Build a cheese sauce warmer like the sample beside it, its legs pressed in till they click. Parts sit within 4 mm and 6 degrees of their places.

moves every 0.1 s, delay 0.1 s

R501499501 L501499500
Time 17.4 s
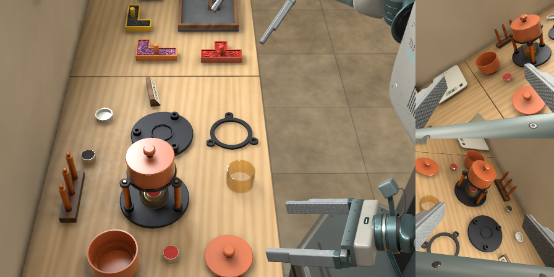C547 R519695519444559442418468547128e550710623 L533714388411536526536524590128e638756343

B505499500
B515498500
L499500501 B524497500
R496502500 B526497499
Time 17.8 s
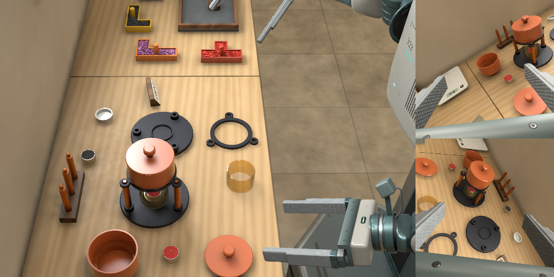C547 R514694519444559442418467547128e545710623 L529713388411536526536524590128e632756343

B517498499
hold
hold
hold
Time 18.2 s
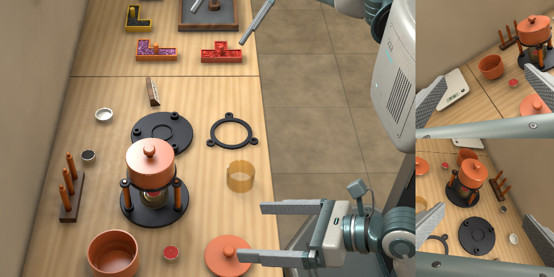C547 R509695519444559442418468547128e541709623 L523714388411536527537524590128e627756343

hold
hold
hold
hold
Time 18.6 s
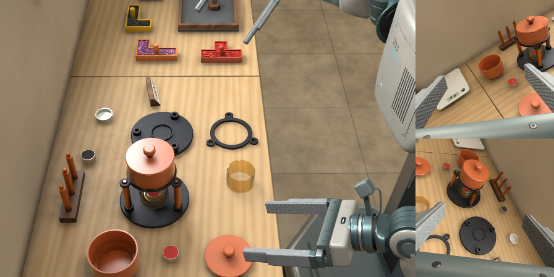C547 R508695519444559442418468547128e541710623 L523714388411537527537524590128e627756343

hold
hold
hold
hold
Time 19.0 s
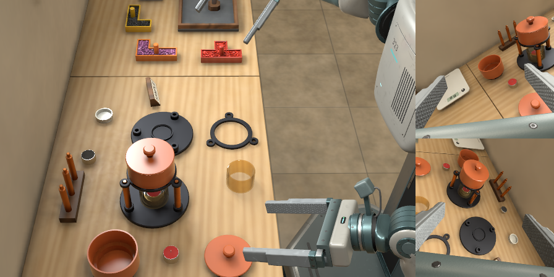C547 R509695519444559442418468547128e541710623 L524714388411536527537524590128e627756343

R501499500 L501498500
R501493501e500495500 L501493501e499494500
R502484501e500486500 L502485501e499486500
R502476501e499478499 L502476501e498477499
